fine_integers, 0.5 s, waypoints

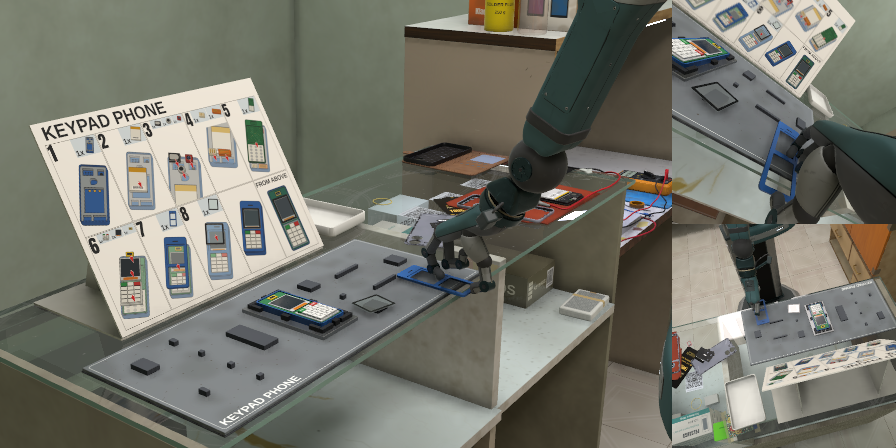R 468 -130 5, 2 4 -100, 92 -39 0, 32, tips 11 14 109, 16 77 108, 6 43 66. Camera 74 1033 534, 43 -84 -33, -89 -45 -1
46765,-13013,504,-26022,-17150,-557,3166,1087,1352,10874,1616,7698,10811,650,4338,6550

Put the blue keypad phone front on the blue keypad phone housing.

47297,-12569,787,-26936,-14119,-2640,1709,1643,1862,10788,1657,7497,10694,649,4437,6398
